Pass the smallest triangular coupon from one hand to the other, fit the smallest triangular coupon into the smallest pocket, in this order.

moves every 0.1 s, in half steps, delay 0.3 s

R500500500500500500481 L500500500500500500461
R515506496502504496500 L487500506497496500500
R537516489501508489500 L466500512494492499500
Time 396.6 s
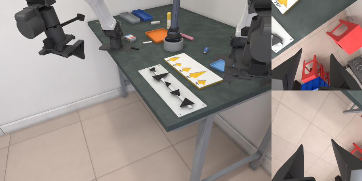C537 R433583414501600500593499463075 L570588360500600502593500464075

R560524483503514482500 L440504525490486500500
R579528481505520478500 L421504535487482500500
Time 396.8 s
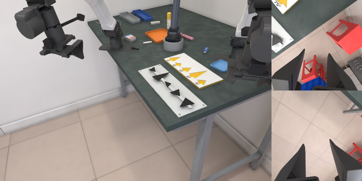C537 R433583414501600500593499463057 L570588360500600502593500464049

R590528482507522474500 L412506544487478503500
R593526485509524473500 L414508546485476504500
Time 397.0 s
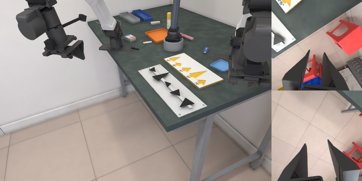C537 R437584412505600499592495460056 L566588361500600500594500467036

R590522485513524474500 L422510549488476504500
R588518486514524476500 L421512552488476504500
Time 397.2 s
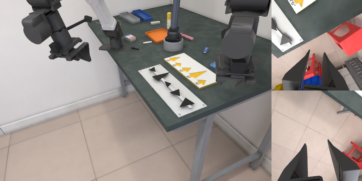C537 R444586410512599500588489454056 L558589365501600497596499473036

R588516489516522475500 L421516558488476507500
R583512492516522475500 L423518561489476509500
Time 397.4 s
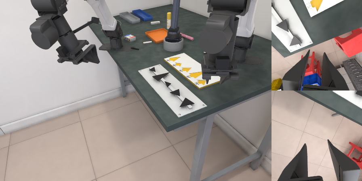C537 R453588409521598501583483446056 L549591370499600493598499481036

R582512494518522478500 L426520564490476510500
R582510496521522478500 L427520566490478513500
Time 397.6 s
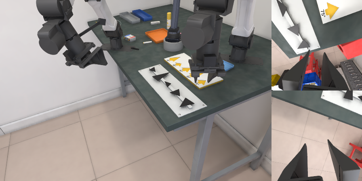C537 R462589407529596503577479439056 L541593375498599489599500489036

R576510499519518479500 L437520563492480512500
R565508502519516482500 L450520555494482512500
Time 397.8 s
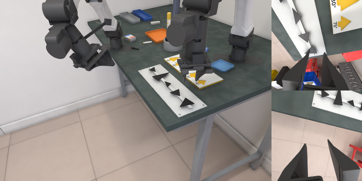C537 R469589406536593504570476433056 L534595381497599486600503497036

R550506501517514486500 L467528542496486508500
R537506501513510490500 L482536529497490502500
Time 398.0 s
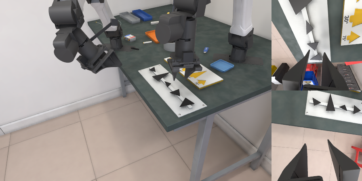C537 R477590405543590507563476426056 L527597388493598483600507504036

R522506503509506493500 L492530516
R514506504 L498520507500498500500
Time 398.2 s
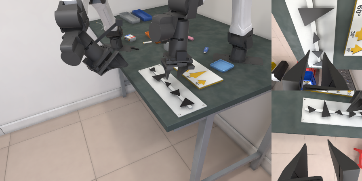C537 R482590405548587509558476422056 L522600393491598482599511510036

R508506504
hold
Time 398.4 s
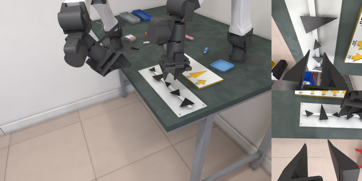C537 R485590405550586510555477420056 L521603395491598481599511512036

hold
L501516504503498498500
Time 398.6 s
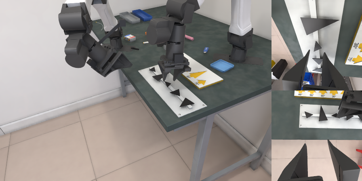C537 R486589405551585510554477419056 L521604395490598481598512513036

L499526511506498501496
L499534511
L500534510506500501500
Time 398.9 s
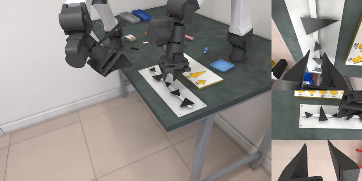C537 R486590405551585511555477419056 L521604395490598481598512512036

L501526507
L501518507
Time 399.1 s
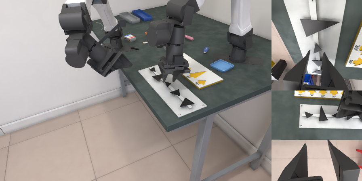C537 R486590405551585511555477419056 L520606396490598482598513513032

hold
hold
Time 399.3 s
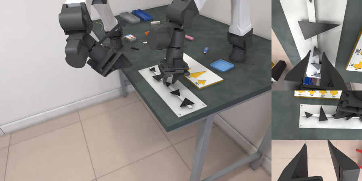C537 R486590405551585511555477419056 L520608397489598483598513513032

L501508504502500499491
hold
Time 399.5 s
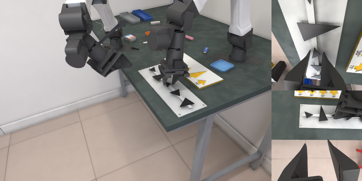C537 R486590405551585511555477419056 L520609397489598483598513513032

L501510504502500499492
hold
L505510506502500496495
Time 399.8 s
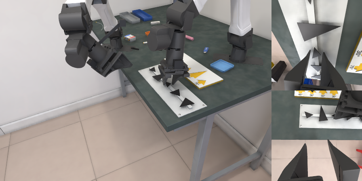C537 R486590405551585511555477419056 L520609397489598483598513513032

hold
hold
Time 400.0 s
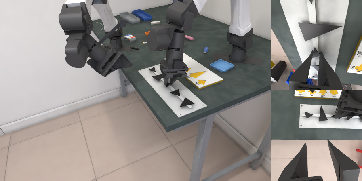C537 R486590405551585511555477419056 L520609397489598483598514513019

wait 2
R512506503505502496500 L504494505502500499500
R524508501508504494500 L501472504498500501500
R545508502515510490500 L505446516497496505500
R564506503522514485500 L516424533493492511500
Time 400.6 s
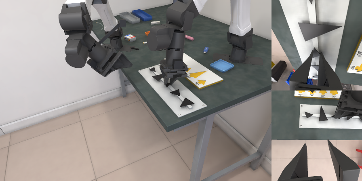C537 R486590405551585511555477419056 L520609397489598483598514513019

R579504506526518484500 L523424548489486519500
R582506509528518483500 L529446556489484524500
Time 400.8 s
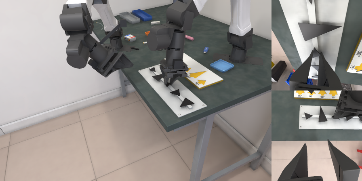C537 R487590405552584511553478418056 L520608397489598483598514513019

R584508512530518484500 L535474557492482522500
R586510518532516485500 L534490549493484521500
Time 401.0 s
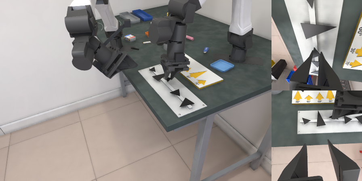C537 R493590405556582514549481415056 L521602399486597481597517515019

R585504520526514487500 L527498537495488517500
R577498523520510489500 L518500526496492514500
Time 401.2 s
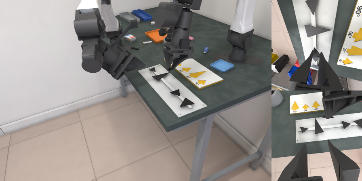C537 R501590406561577516543485411056 L523595405479595477595526519019

R561492523511506491500 L510500515497494510500
R547490521
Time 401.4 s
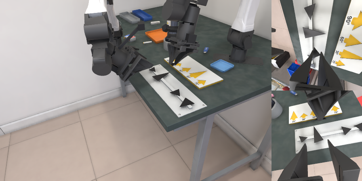C537 R509590407566572520537492407056 L526594410474593474592532524019

R530488515
hold
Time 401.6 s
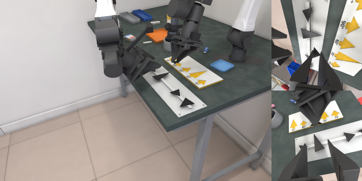C537 R516591409569569523533498406056 L528594413471592472589536526019

hold
hold
